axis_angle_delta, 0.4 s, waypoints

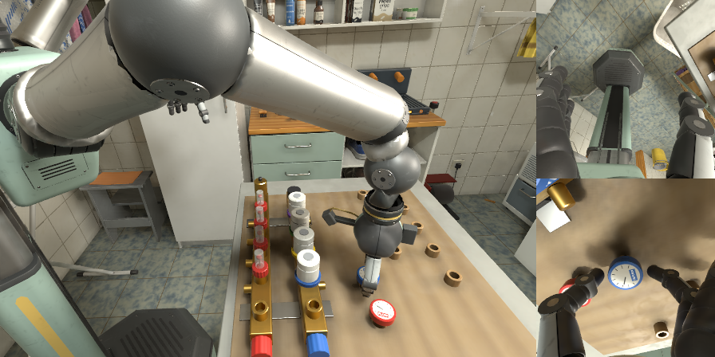R 382 -649 43, 1 0 -100, 92 40 1, 52, tips 0 -36 145, 23 101 130, 0 34 146, -23 101 131. L 408 -47 239, 0 0 -100, 0 -100 0, 126, tips 0 76 145, 23 -74 147, 0 -74 147, -23 -74 147. Base. Camera 6 -770 482, 60 61 -52, 69 -72 -4

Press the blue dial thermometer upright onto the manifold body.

right position: 0.0 0.0 0.0; gripper: 3.2; thumb: 0.0 0.8 -0.1; index: 0.0 0.2 -0.1; middle: 0.0 -1.1 -0.1; ring: 0.0 0.2 -0.1
left position: 0.0 -0.1 0.0; rotation: -0.70 -0.71 -0.04 0.1
base: 0.0 0.0 0.0
